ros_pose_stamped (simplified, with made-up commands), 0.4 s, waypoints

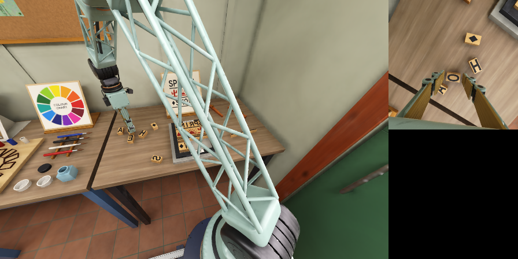R 770 218 55, 0 0 -100, -99 -16 0, 61. Base. Head -29 43. Camera 52 169 584, 64 -36 -68, -49 -87 0
pose: {position: {x: 0.7702, y: 0.2179, z: 0.0551}, orientation: {x: -0.760, y: 0.650, z: 0.002, w: 0.000}}
gripper: {position: 0.0610}
base: {forward: 0.0000, left: 0.0000, turn_left: 0.000}
head: {pan: -0.514, tilt: 0.750}

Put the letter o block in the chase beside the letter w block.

pose: {position: {x: 0.7696, y: 0.2169, z: 0.0409}, orientation: {x: -0.761, y: 0.649, z: 0.002, w: 0.001}}
base: {forward: 0.0000, left: 0.0001, turn_left: 0.000}
head: {pan: -0.512, tilt: 0.751}
